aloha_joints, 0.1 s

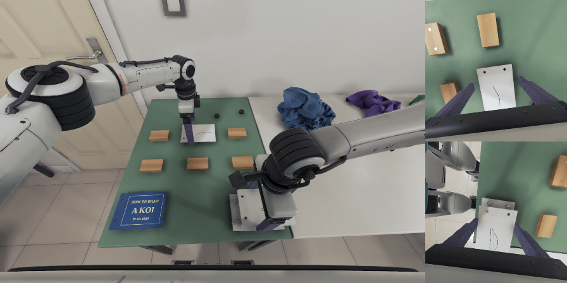R joints 95 39 -107 136 -97 78 6, 285 -127 60, 0 0 -100, 100 3 0, 104. L joints 90 6 -108 45 103 -77 -50, 606 90 45, 0 0 -100, 100 4 0, 128. Torso joints 325. Base. Head 0 50. Camera 147 0 509, 64 0 -77, 0 -100 0
[1.575, 0.101, -1.887, 0.779, 1.804, -1.352, -0.874, 1.00, 1.659, 0.672, -1.867, 2.373, -1.700, 1.355, 0.100, 0.81, 0.325, 0.000, 0.000, 0.000, 0.001, 0.873]

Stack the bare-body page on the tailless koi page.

[1.574, 0.101, -1.887, 0.778, 1.804, -1.351, -0.876, 1.00, 1.652, 0.634, -1.857, 2.360, -1.696, 1.358, 0.134, 0.72, 0.325, 0.000, 0.000, 0.000, 0.000, 0.873]
